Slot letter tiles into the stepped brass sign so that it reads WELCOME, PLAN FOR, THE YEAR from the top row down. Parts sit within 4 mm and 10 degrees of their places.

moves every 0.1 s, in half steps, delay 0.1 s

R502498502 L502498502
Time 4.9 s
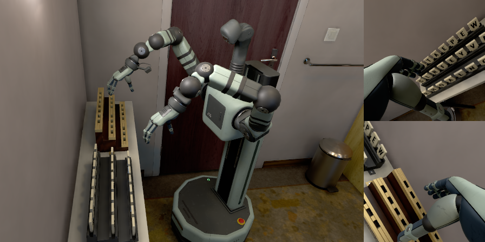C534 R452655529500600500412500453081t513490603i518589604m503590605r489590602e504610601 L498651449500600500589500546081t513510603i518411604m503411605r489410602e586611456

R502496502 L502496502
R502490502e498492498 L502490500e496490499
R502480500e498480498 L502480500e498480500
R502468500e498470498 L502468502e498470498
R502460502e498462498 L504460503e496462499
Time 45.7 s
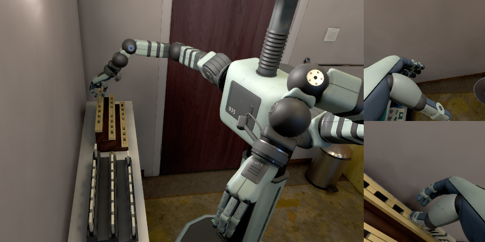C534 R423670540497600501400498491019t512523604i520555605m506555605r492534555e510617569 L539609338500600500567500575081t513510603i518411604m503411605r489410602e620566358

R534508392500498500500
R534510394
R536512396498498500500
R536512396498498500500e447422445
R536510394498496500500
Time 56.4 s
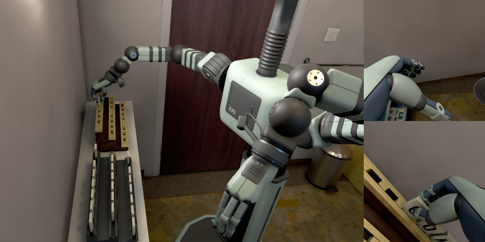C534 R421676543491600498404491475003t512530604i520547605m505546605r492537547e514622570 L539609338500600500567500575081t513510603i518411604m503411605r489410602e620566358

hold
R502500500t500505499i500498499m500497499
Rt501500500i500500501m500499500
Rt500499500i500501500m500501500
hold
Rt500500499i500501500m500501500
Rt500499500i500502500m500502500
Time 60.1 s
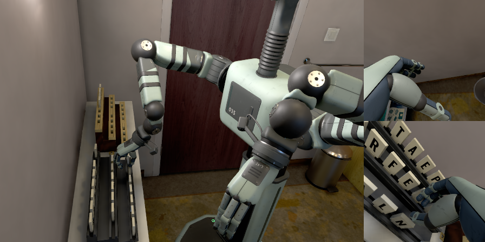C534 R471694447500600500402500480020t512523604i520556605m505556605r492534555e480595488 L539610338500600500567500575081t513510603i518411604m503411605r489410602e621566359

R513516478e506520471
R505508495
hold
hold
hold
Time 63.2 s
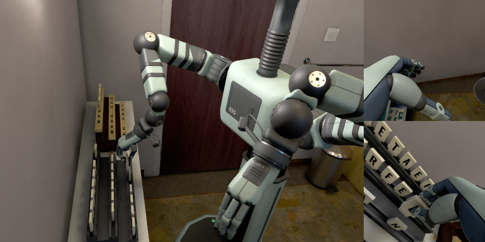C534 R468679452499600500402499480003t513531604i520547605m505547605r492534552e481584502 L539610338500600500567500575081t513510603i518411604m503411605r489410602e621566358

R449470594
R447482596500504500500r500500498
R447490598e523528636
R447490598498504500500
R447490600498504500500r500501498
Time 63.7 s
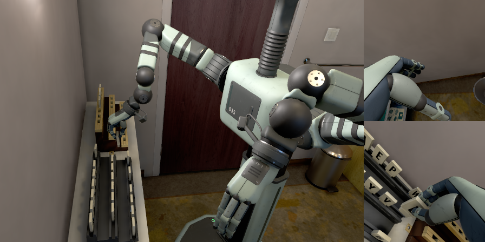C534 R454673477500600499401500483003t513530604i520546605m505547605r492534549e487588537 L539610338500600500567500575081t513510603i518411604m503411605r489410602e621566358

R447490600500504502500
R447490598500504502500
R447490596500504500500
R447492596500504500500r500501499
R447492596
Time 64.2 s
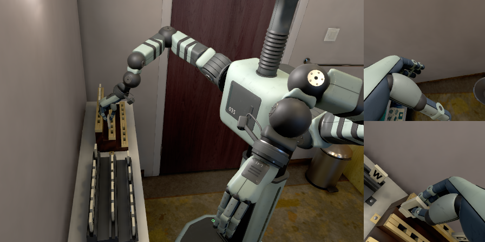C534 R439671503499600498401499487003t513530604i520546605m505547605r492535547e501602561 L539609338500600500567500575081t513510603i518411604m503411605r489410602e620566358

R447492596
R449490596
R450492592
R455496583
R466502562
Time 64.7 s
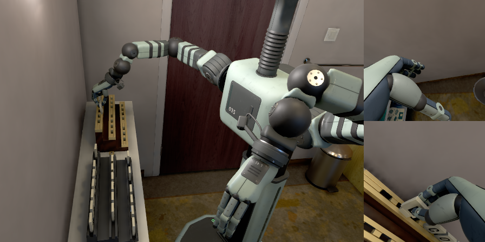C534 R426669528499600499401499487003t513530604i520546605m505547605r492536547e508613568 L539609338500600500567500575081t513510603i518411604m503411605r489410602e620566358

R479506540
R491504519
hold
hold
hold
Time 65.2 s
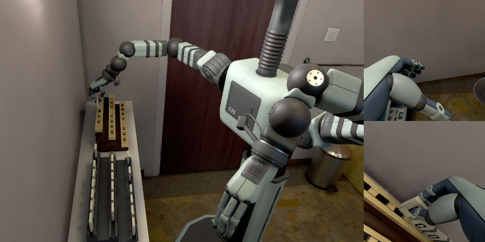C534 R422670533499600499401499487003t513530604i520546605m505547605r492536547e508613568 L539610338500600500567500575081t513510603i518411604m503411605r489410602e620566358

hold
hold
R504498499
R506498497
hold
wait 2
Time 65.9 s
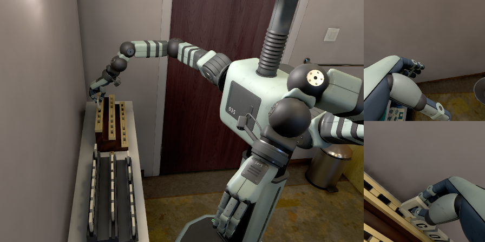C534 R423670533499600499401499487003t513530604i520546605m505547605r492536547e508614568 L539609338500600500567500575081t513510603i518411604m503411605r489410602e620566358

R502500500497496504500
R504502501497490508500
R506502501499488508500
R506502501499490506500
R504506501
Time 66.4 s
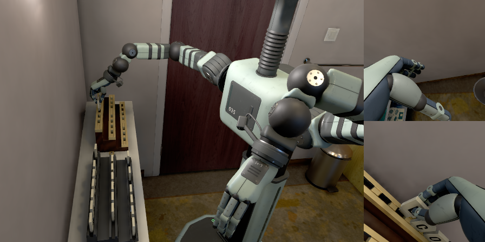C534 R423671533494600498402494481003t513530604i520546605m505547605r492536547e511619569 L539609338500600500567500575081t513510603i518411604m503411605r489410602e620566358

R504512501
R502516500i498493497
R502518500
R502516500
R502512500
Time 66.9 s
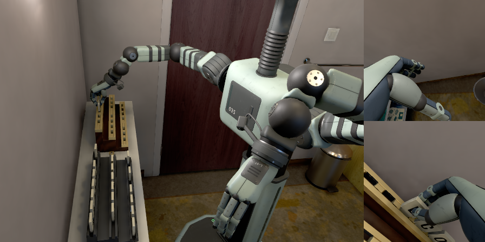C534 R423676533494600497402494480003t513530604i520546605m505546605r492536547e511619569 L539610338500600500567500575081t513510603i518411604m503411605r489410602e620566358

R504506501
hold
hold
hold
hold
R502500500t501508497i499495498m500496498
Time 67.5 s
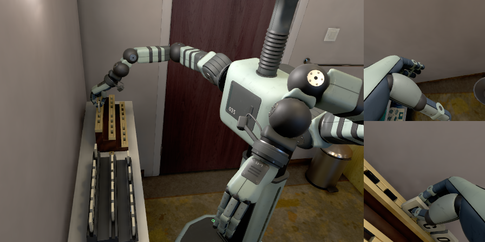C534 R423677533494600497402494480004t513530604i520546605m505546605r492536547e511619569 L539609338500600500567500575081t513510603i518411604m503411605r489410602e620566358

Rt500503499i500498499m500499499
Rt500499500i500501500m500501500
hold
Ri500501500m500501500
Rt500499500i500501500m500501500
Rt500497500i500503500m500503500
Rt500496500i500504500m500503500
Rt500498500i500504500m500504500r500499502
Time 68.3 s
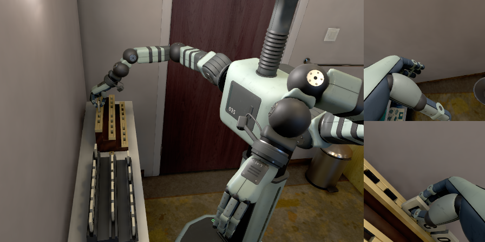C534 R423677533494600497402494480010t512527604i520549605m505549605r492536547e511619569 L539610338500600500567500575081t513510603i518411604m503411605r489410602e620566358

Ri500503500r500499504
R502494500r500499504
R502482500r500499505
R504468497m501501500r500499504
R506464485r500499504
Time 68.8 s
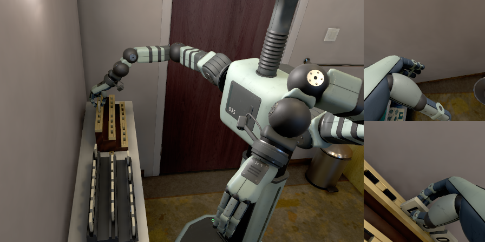C534 R423675533494600497402494480015t512525604i520553605m505553605r492534552e511619569 L539609338500600500567500575081t513510603i518411604m503411605r489410602e620566358

R508470469t500498500i500502500m500502500
R514482441i500503500m500503500
R519496414m500502500
R521504398500500498500
R524510394502500498500
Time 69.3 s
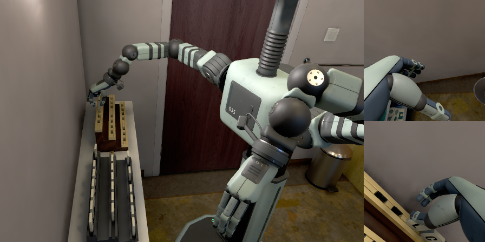C534 R426670519494600497402494480019t512523604i520555605m505556605r492534555e505608565 L539609338500600500567500575081t513510603i518411604m503411605r489410602e620566358

R524514392502500498500e438424433
R524516390500500498500e436438419
R522514390501500496500e438448407
R522512392
R522514392500502498500
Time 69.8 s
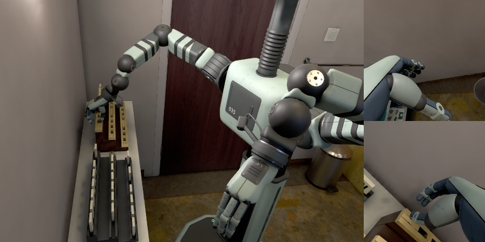C534 R431675490497600499402497480020t512523604i520556605m505556605r492534555e489592544 L539610338500600500567500575081t513510603i518411604m503411605r489410602e620566358

R522514392500502498500
R522514390500500498500
R524514390500500498500
R524516392
R522516394e488514390
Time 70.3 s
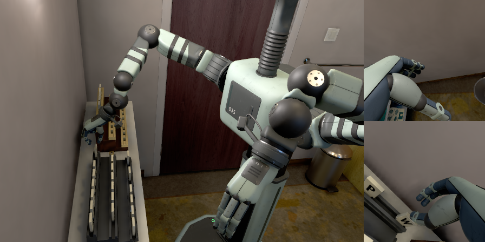C534 R437679460500600500402500480020t512523604i520556605m505556605r492534555e480589514 L539610338500600500567500575081t513510603i518411604m503411605r489410602e621566358

R519516398500500500500e495520397
R518518408e500524405
R515518431
R509518459
R504510482
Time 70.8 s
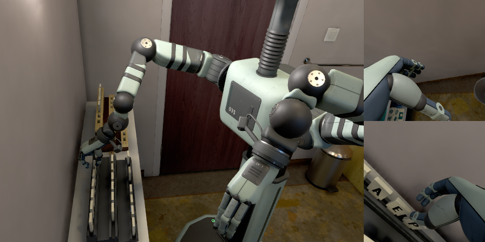C534 R441685437500600500402500480020t512523604i520556605m505556605r492534555e479594493 L539610338500600500567500575081t513510603i518411604m503411605r489410602e621566358

hold
R501500504
hold
hold
hold
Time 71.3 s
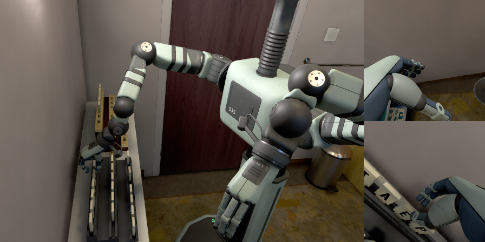C534 R441686435500600500402500480020t512523604i520556605m505556605r492534555e479595492 L539610338500600500567500575081t513510603i518411604m503411605r489410602e621566358

R499498504
R499498506
hold
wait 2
R502510502
R504520501t500502500i500499500m500499500
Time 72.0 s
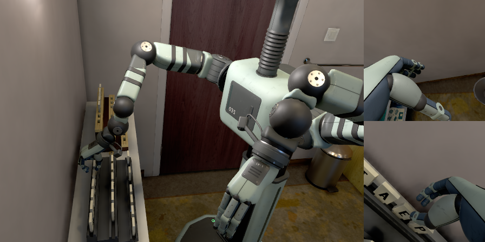C534 R441686436500600500402500480020t512523604i520556605m505556605r492534555e479595493 L539610338500600500567500575081t513510603i518411604m503411605r489410602e621566358

R504526503t501503500
R502524502t501507498i500497499m500497499r500501498
R502520502t500502500i500498500m500498500r500501500
R502514502t500503500i500496500m500496500r500500501
Rm500496501
